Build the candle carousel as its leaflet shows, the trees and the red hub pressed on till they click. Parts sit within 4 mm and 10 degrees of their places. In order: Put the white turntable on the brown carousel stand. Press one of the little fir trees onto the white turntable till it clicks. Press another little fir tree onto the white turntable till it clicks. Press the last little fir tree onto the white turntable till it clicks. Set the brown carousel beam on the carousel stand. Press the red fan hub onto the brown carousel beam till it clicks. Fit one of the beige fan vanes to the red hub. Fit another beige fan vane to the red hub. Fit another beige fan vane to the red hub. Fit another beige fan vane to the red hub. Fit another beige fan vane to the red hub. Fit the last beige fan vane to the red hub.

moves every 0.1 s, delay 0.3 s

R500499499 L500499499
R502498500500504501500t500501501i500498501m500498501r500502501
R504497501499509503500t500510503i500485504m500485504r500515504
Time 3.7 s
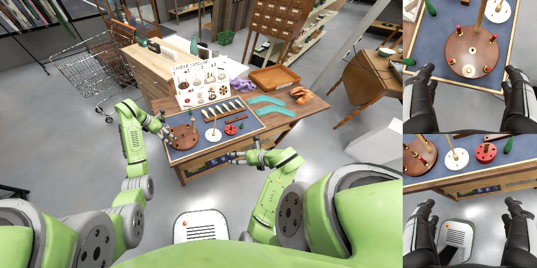C555 R552652322475583549595513527126t518426647i518574647m482574647r482426647e540638230 L452652358540589523555497417126t518574647i518426647m482426647r482574647e441633278

R507494502498516506500t500503500i500498500m500498500r500502500
R509492503497523509500t500502498i500499498m500499498r500501498
R511491504496527510500t500500498i500502497m500502497r500498497
R512490505496528511500t500503500i500498499m500498499r500502499
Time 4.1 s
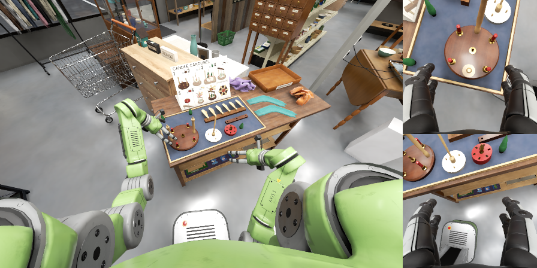C555 R553650323478583551597518514117t518432649i518565649m482565649r482435649e540639231 L452652358540589523555497417126t518574647i518426647m482426647r482574647e441633278

R512489505496528511500t500504500i500496500m500496500r500504500
R512490505496528510500t500505500i500495500m500495500r500505500
R511490505496528510500t500509500i500495500m500495500r500505500
R511489505496528511500t500508500i500495500m500495500r500505500
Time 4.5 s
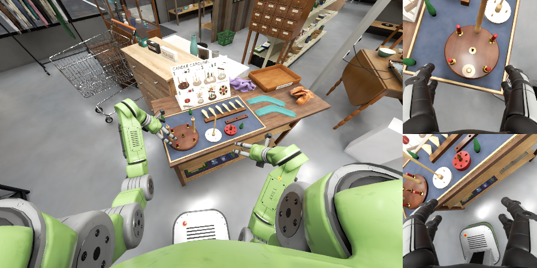C555 R558647325485583553592531478117t518433647i518566647m482566647r482434647e542639233 L452652358540589523555497417126t518574647i518426647m482426647r482574647e441633278

R512490505496529510500t500508500i500496500m500496500r500504500
R512490505496529510500t500506500i500495500m500495500r500505500
R511490505496528511500t500506500i500491500m500491500r500509500
R512489505497528511500t500505500i500495500m500495500r500505500
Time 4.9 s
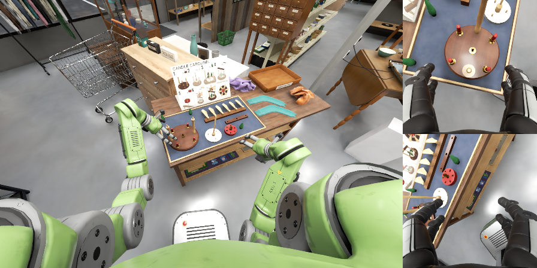C555 R564642328495585553565543437099t518444647i518559647m482559647r482441647e545639240 L452652358540589523555497417126t518574647i518426647m482426647r482574647e441633278

R512490505497528510500t500505500i500495500m500495500r500505500
R512490505497528510500t500505500i500495500m500495500r500505500e505488513 Le500501501
R512490505498529510500t500505500i500490500m500490500r500510500e503484509 Le500502501
R512490505499529510500t500505500i500495500m500495500r500505500e503483507 Le500502501
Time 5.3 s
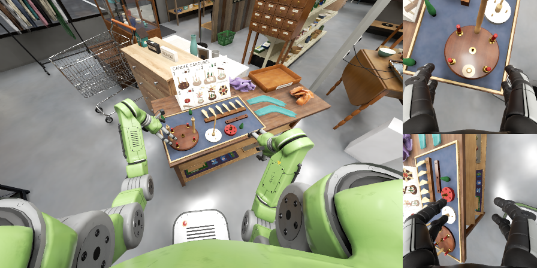C555 R569638330503587548525546415085t518451647i518553647m482553647r482447647e548637248 L452652358540589523555497417126t518574647i518426647m482426647r482574647e441633278

R512490505500529510500t500506500i500495500m500495500r500505500e503484507 Le500502501
R512490505501528510500t500506500i500495500m500495500r500505500e503487508 Le500502501
R512491505501529509500t500505500
R512491505502529509500t500504500i500495500m500495500r500505500
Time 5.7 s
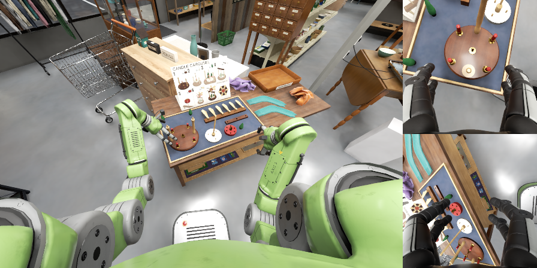C555 R574635332509589544480545413071t518458647i518545647m482545647r482455647e549630251 L452652358540589523555497417126t518574647i518426647m482426647r482574647e441634278

R512491505503529509500t500505500i500495500m500495500r500505500
R512491505503529509500t500505500i500495500m500495500r500505500
R512491505503529508500t500505500i500491500m500491500r500509500
R512491505504529507500t500506500i500494500m500494500r500506500
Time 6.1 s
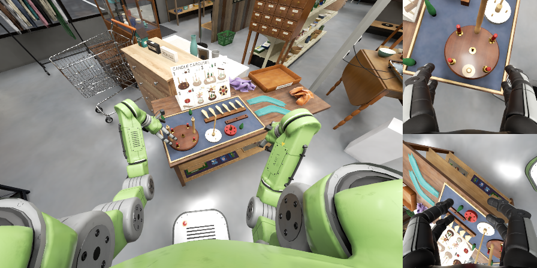C555 R580631335514590541439541432059t518464647i518539647m482539647r482461647e551628257 L452652358540589523555497417126t518574647i518426647m482426647r482574647e441635278

R511491505504529507500t500506500i500491500m500491500r500509500
R511491505505529507500t500506500i500494500m500494500r500506500
R511492505506529506500t500506500i500495500m500495500r500505500
R512493505506529506500t500506500i500495500m500495500r500505500
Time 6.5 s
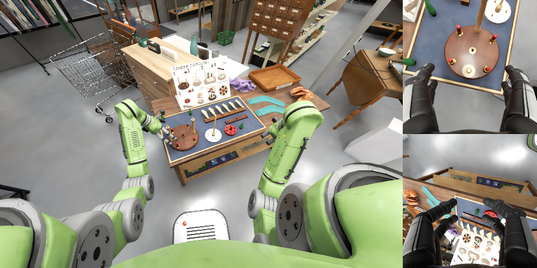C555 R585627337521590538412535467043t518471647i518531647m482531647r482469647e553626263 L452652358540589523555497417126t518574647i518426647m482426647r482574647e441635278

R512492505506529506500t500505500i500495500m500495500r500505500
R511492505506529505500i500495500m500495500r500505500
R511492505506530505500t500505498i500493498m500493498r500507498
R511492505506530505500t500510496i500486495m500486495r500514495
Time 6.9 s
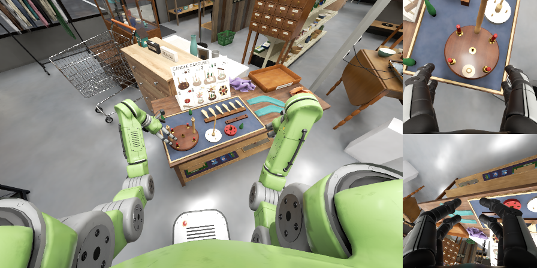C555 R590624340529589535404527511029t518479647i518524647m482524647r482476647e555625268 L452652358540589523555497417126t518574647i518426647m482426647r482574647e441635278

R512491505506530505500t500499500i500499500m500499500r500501500
R512491505506529505500
R512491505506529505500
R511492505506529505500
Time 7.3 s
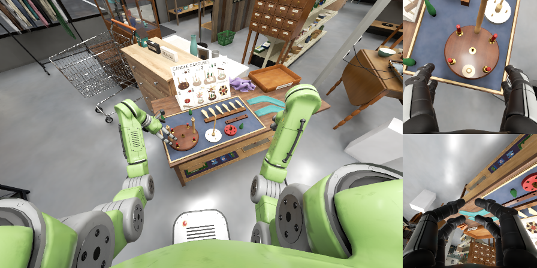C555 R596621342536589528417517553012t518486645i518514644m482514644r482486644e556620273 L452652358540589523555497417126t518574647i518426647m482426647r482574647e441635278

R510493505506527505500
R509493504506523504500
R507494502504518503500
R505496501503513502500
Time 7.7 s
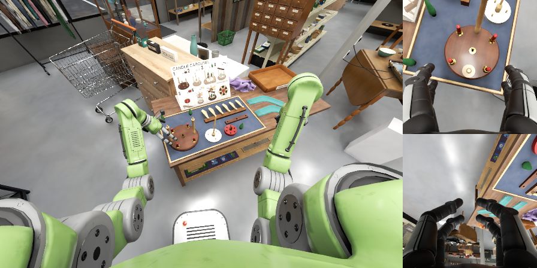C555 R601618345539590519446506584023t518480646i518520646m482520646r482480646e558613278 L452652358540589523555497417126t518574647i518426647m482426647r482574647e441635278

R503497500502507501500
hold
hold
hold
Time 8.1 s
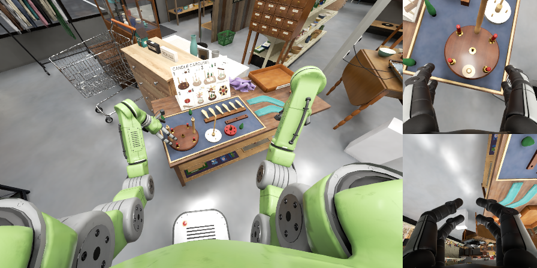C555 R603616346539591515464500593023t518480646i518520646m482520646r482480646e559609280 L452652358540589523555497417126t518574647i518426647m482426647r482574647e441635278

hold
hold
R499499498
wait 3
B500500503
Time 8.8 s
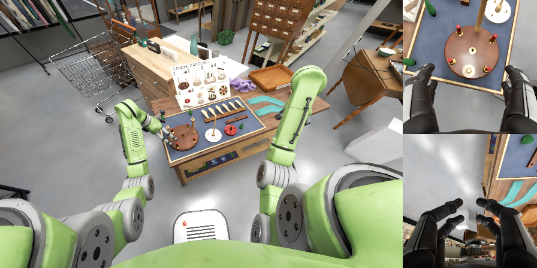C555 R603616346539591515464500593023t518480646i518520646m482520646r482480646e559609280 L452652358540589523555497417126t518574647i518426647m482426647r482574647e441635278

B498499510
B496498521
B495496532
B493495541
R500499498 B491494550
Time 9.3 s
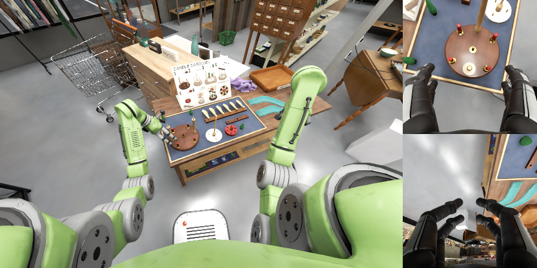C555 R603616346539591515464500593023t518480646i518520646m482520646r482480646e559609280 L452652358540589523555497417126t518574647i518426647m482426647r482574647e440635277

B490494558
B489493565
B488492571
B488491576
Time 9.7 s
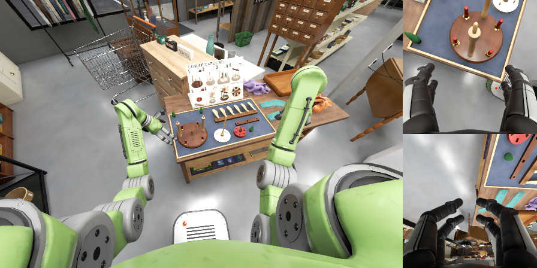C555 R603616345539591515464500593023t518480646i518520646m482520646r482480646e558609280 L452652358540589523555497417126t518574647i518426647m482426647r482574647e440635276

B487491580
B487491581
B487490581
B487490580
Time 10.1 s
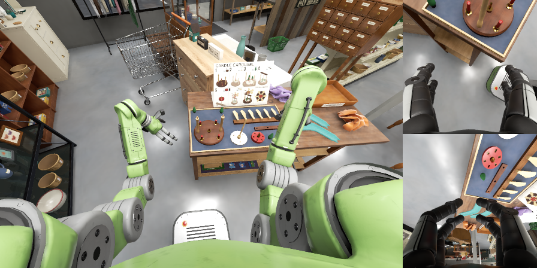C555 R603616346539591515464500593023t518480646i518520646m482520646r482480646e558609281 L452652358540589523555497417126t518574647i518426647m482426647r482574647e440635275

B487491577
B488492574
B489492569
B490493562
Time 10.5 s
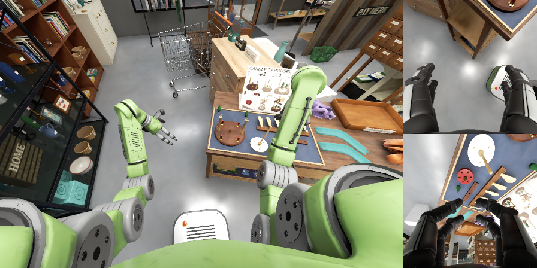C555 R603616346539591515464500593023t518480646i518520646m482520646r482480646e558609281 L452652358540589523555497417126t518574647i518426647m482426647r482574647e440635276

B491494554
B492495545
B493496536
B495497526
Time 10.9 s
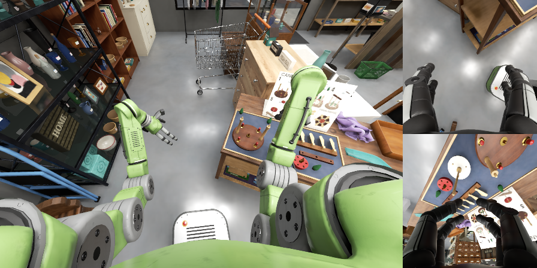C555 R603616346539591515464500593023t518480646i518520646m482520646r482480646e559609281 L452652358540589523555497417126t518574647i518426647m482426647r482574647e440635277

B498499516
hold
hold
hold
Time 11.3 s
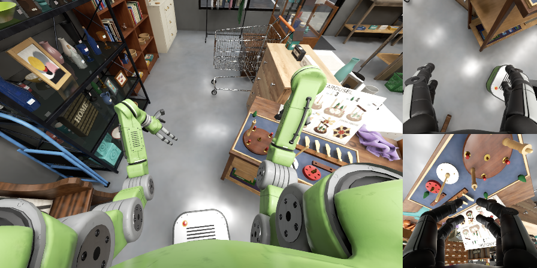C555 R603616346539591515464500593023t518480646i518520646m482520646r482480646e559609281 L452652358540589523555497417126t518574647i518426647m482426647r482574647e440635278

hold
hold
R500509493500502500500
R500520488500504500500e497514489
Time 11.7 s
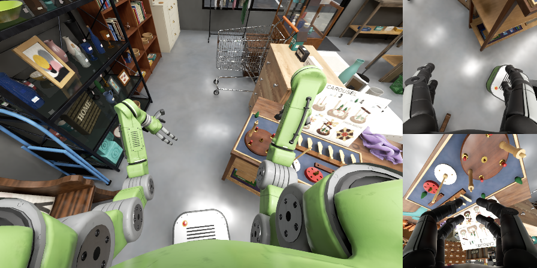C555 R603616346539591515464500593023t518480646i518520646m482520646r482480646e559609280 L452652358540589523555497417126t518574647i518426647m482426647r482574647e441635278

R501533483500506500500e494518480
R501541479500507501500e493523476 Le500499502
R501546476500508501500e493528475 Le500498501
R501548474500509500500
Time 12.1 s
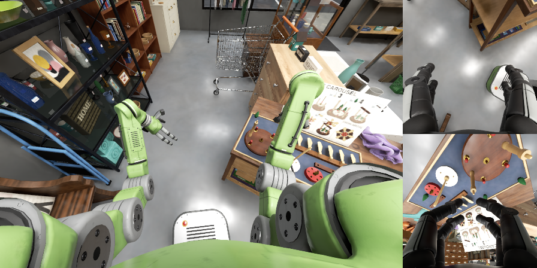C555 R603622343540591514468500595023t518480646i518520646m482520646r482480646e558614275 L452652358540589523555497417126t518574647i518426647m482426647r482574647e441635278

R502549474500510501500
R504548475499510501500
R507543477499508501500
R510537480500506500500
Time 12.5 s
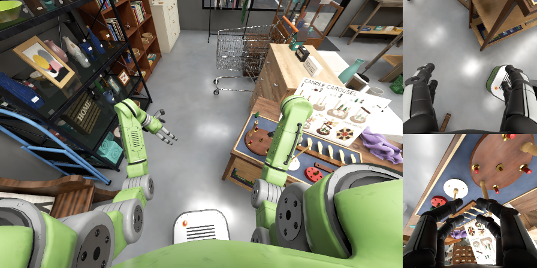C555 R604642333540591509480500598023t518480646i518520646m482520646r482480646e554626264 L452652358540589523555497417126t518574647i518426647m482426647r482574647e441634278

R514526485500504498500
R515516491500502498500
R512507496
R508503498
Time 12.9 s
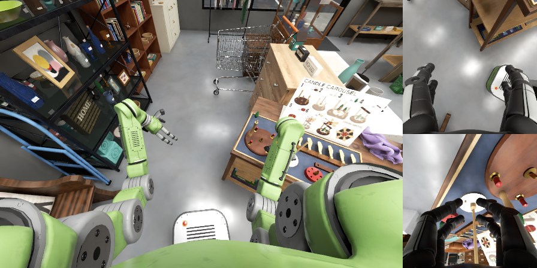C555 R607660323540591504491500600023t518480646i518520646m482520646r482480646e552634257 L452652358540589523555497417126t518574647i518426647m482426647r482574647e441634278

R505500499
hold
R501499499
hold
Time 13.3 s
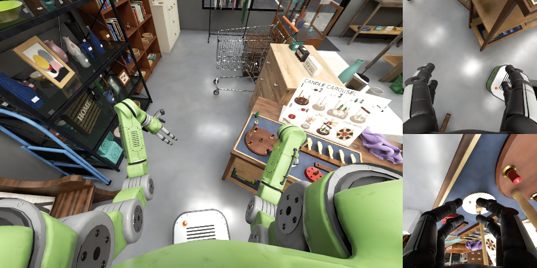C555 R612663322542591503492500600023t518480646i518520646m482520646r482480646e553635257 L452652358540589523555497417126t518574647i518426647m482426647r482574647e441634278

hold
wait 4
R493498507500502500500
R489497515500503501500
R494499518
